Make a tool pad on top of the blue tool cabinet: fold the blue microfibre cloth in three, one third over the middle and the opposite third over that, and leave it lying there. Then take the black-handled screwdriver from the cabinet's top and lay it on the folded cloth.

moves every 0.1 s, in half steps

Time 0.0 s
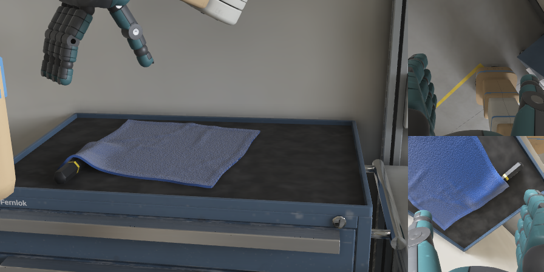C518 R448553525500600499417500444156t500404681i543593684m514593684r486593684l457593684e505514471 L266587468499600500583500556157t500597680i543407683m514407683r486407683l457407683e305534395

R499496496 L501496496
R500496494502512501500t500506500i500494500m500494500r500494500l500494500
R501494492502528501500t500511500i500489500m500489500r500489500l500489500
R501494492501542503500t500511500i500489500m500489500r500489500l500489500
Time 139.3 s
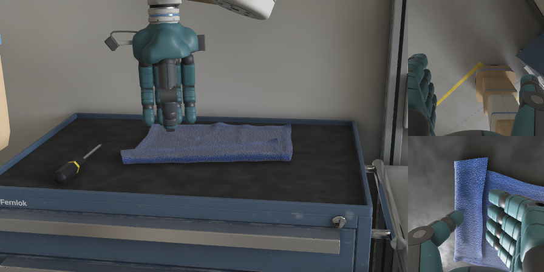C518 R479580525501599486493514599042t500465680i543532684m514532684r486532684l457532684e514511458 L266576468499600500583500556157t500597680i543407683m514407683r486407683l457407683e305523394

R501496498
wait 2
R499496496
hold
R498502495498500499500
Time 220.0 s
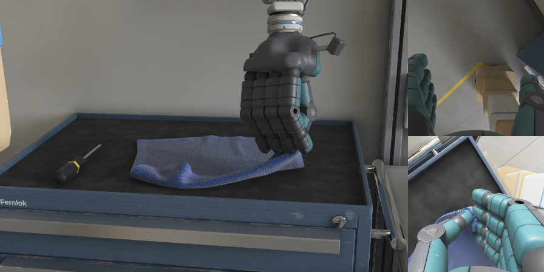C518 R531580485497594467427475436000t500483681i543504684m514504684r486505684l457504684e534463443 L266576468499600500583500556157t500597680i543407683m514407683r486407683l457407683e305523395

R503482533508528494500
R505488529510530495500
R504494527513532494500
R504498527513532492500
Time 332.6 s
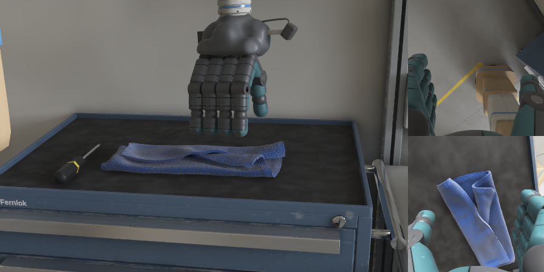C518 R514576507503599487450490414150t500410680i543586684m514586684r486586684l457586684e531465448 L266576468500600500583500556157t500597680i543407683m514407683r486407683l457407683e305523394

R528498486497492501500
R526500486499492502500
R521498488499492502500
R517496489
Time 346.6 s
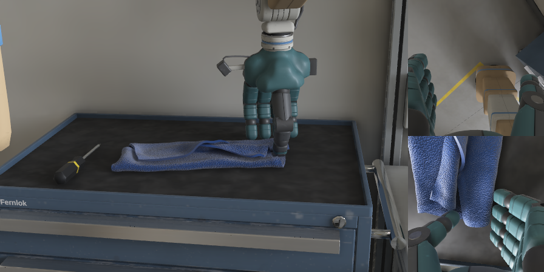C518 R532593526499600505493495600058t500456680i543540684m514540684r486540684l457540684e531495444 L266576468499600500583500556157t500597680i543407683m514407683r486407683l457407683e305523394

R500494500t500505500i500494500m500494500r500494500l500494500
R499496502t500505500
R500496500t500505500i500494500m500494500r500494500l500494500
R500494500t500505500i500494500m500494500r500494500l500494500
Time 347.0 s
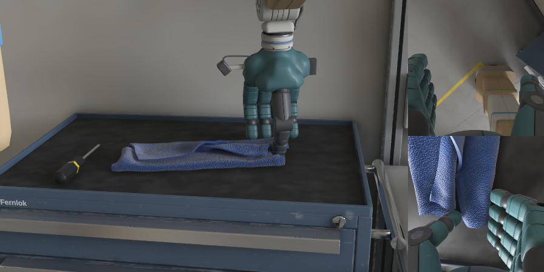C518 R532593527499600505493495600048t500461681i543534684m514534684r486534684l457534684e530496445 L266576468499600500583500556157t500597680i543407683m514407683r486407683l457407683e305523394

R500494500t500505500i500494500m500494500r500494500l500494500
R497494501t500505500i500494500m500494500r500494500l500494500
R497494501t500505500i500494500m500494500r500494500l500494500
R500496500t500506500i500494500m500494500r500494500l500494500
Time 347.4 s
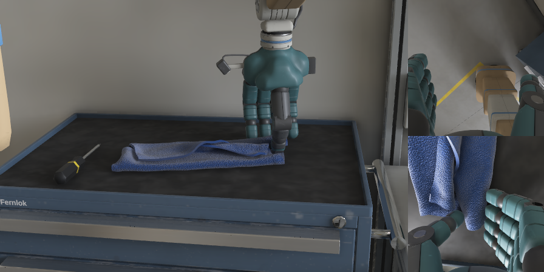C518 R531593529499600505493495600036t500465681i543527684m514527684r486527684l457527684e529497446 L266576468499600500583500556157t500597680i543407683m514407683r486407683l457407683e305523394

R500496500t500505500i500494500m500494500r500494500l500494500
R500492500t500505500i500494500m500494500r500494500l500494500
R499490502t500505500i500494500m500494500r500494500l500494500
R499488502t500505500i500494500m500494500r500494500l500494500
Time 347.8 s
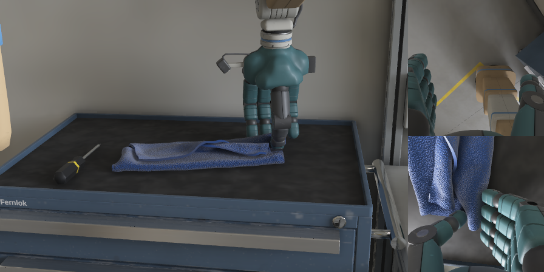C518 R531592530499600505493495600024t500470681i543520684m514520684r486520684l457520684e529497447 L266576468499600500583500556157t500597680i543407683m514407683r486407683l457407683e305523394

R498488499t500505500i500494500m500494500r500494500l500494500
R500488500t500505500i500494500m500494500r500494500l500494500
R500488500t500505500i500494500m500494500r500494500l500494500
R500488500t500505500i500494500m500494500r500494500l500494500
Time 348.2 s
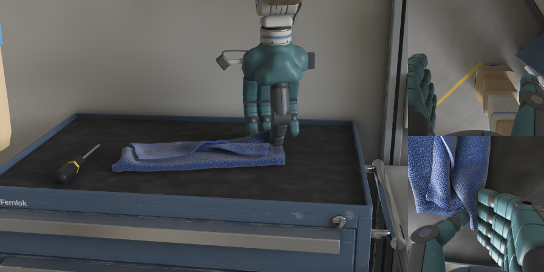C518 R531591531499600505493495600012t500475680i543513684m514513684r486513684l457513684e528497447 L266576468499600500583500556157t500597680i543407683m514407683r486407683l457407683e305523394

R498490499t500505500i500494500m500494500r500494500l500494500
R498490499t500505500i500494500m500494500r500494500l500494500
R499488502t500505500i500494500m500494500r500494500l500494500
R499488502t500505500i500495500m500495500r500495500l500495500
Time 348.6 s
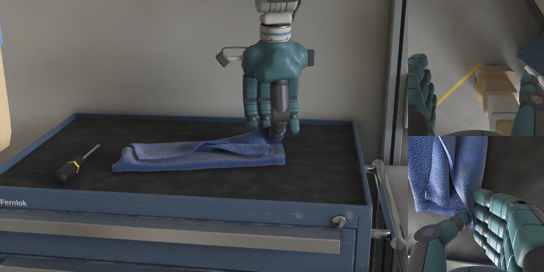C518 R531590532499600505493495600002t500479681i543507684m514507684r486507684l457507684e528496448 L266576468499600500583500556157t500597680i543407683m514407683r486407683l457407683e304523394

R500490500t500506500
R501492498t500507497i500496498m500496498r500496498l500496498
Rt500519492i500491496m500491496r500491496l500491496
Rt500528486i500486494m500486494r500486494l500486494
Rt500531484i500485493m500485493r500485493l500485493
hold
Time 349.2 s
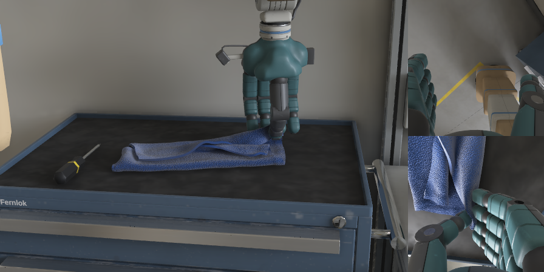C518 R531589532499600505493495600000t500481681i543504684m514504684r486504684l457504684e528496449 L266576468499600500583500556157t500597680i543407683m514407683r486407683l457407683e304523394

hold
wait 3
R500496506
R499496516
R496500518
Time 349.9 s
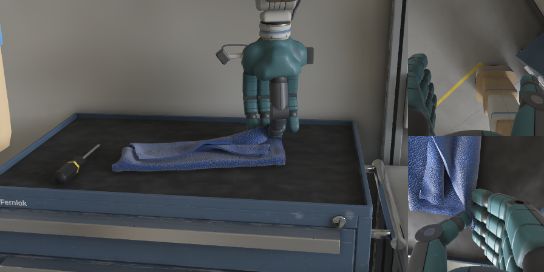C518 R531589535499600505493495600000t500481681i543504684m514504684r486504684l457504684e526498451 L266576468499600500583500556157t500597680i543407683m514407683r486407683l457407683e304523394

R497504516501500498500
R498508512
R497506509
R497502503
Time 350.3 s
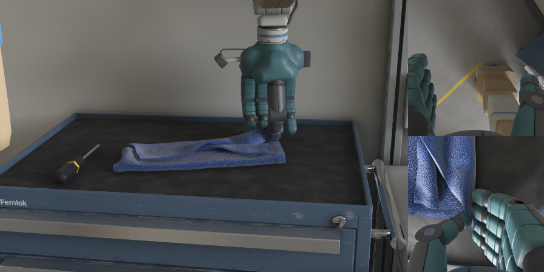C518 R531592539500600505493495600000t500481681i543504684m514504684r486504684l457504684e522503454 L266576468499600500583500556157t500597680i543407683m514407683r486407683l457407683e305523394

hold
hold
R501496492500500500500t500529485i500488494m500488494r500488494l500488494
R499496489t500512494i500506500m500506500r500506500l500506500
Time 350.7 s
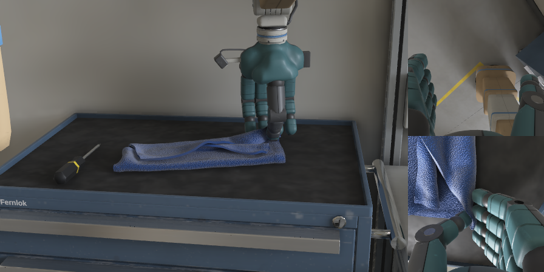C518 R531592539500600505493495600000t500481681i543504684m514504684r486504684l457504684e521503454 L266576468499600500583500556157t500597680i543407683m514407683r486407683l457407683e305523394

R499496489t500475503i500534504m500534504r500534504l500534504
R499492489t500449501i500563501m500563501r500563501l500563501
R499488491t500446501i500556499m500557499r500558499l500556499
R499486491t500457498r500537497
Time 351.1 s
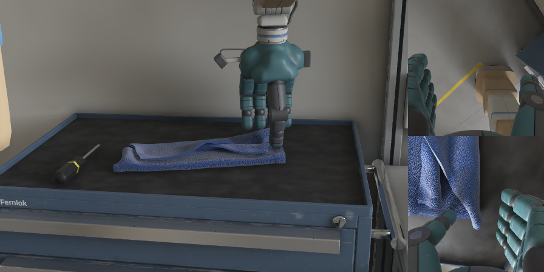C518 R531591538500600505493495600092t500443683i543561686m514561686r486561686l457561686e523502453 L266576468499600500583500556157t500597680i543407683m514407683r486407683l457407683e304523394

R499486489i500517497m500517497r500517497l500517497
R500484487i500507498m500507498r500507498l500507498
R499484489
R499484489t500497499
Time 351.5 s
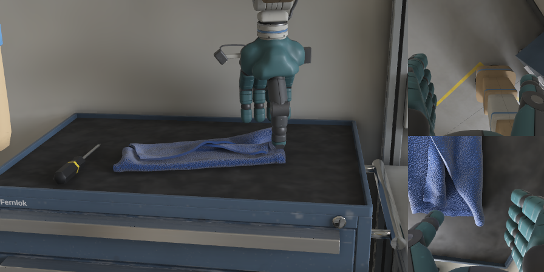C518 R531589536500600505493495600118t500427681i543571684m514571684r486571684l457571684e525499452 L266576468499600500583500556157t500597680i543407683m514407683r486407683l457407683e304523394

R499484489
R499484489
R499484489
R499484489
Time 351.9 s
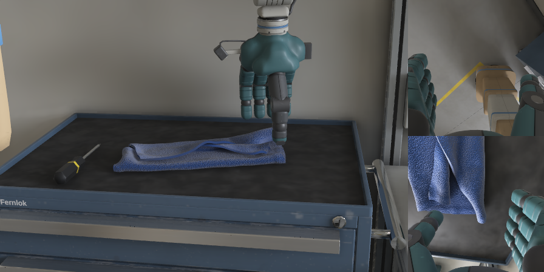C518 R531587535500600505493495600120t500426680i543571683m514571683r486571683l457571683e527496450 L266576468499600500583500556157t500597680i543407683m514407683r486407683l457407683e304523394

R499484489
R499486489
R497484490
R495484490
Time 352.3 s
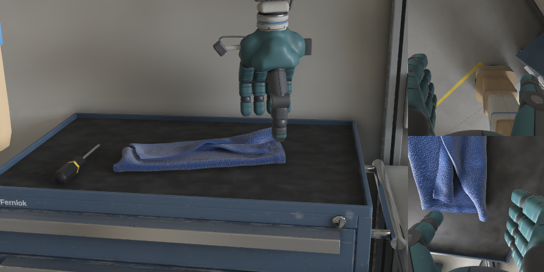C518 R530584533500600505493495600120t500426680i543571683m514571683r486571683l457571683e528493449 L266576468499600500583500556157t500597680i543407683m514407683r486407683l457407683e304523394

R496488488
R496494488
R493494489
R493494489
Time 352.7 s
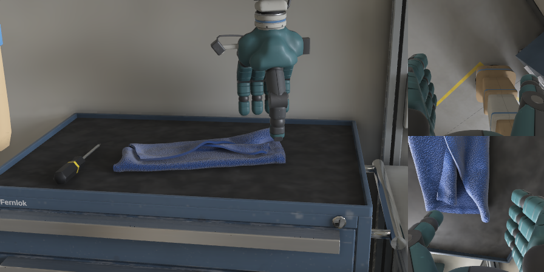C518 R529584532500600505493495600120t500426680i543571683m514571683r486571683l457571683e529491448 L266576468499600500583500556157t500597680i543407683m514407683r486407683l457407683e304523394

R493494489
R491496489
R491496489
R491494490
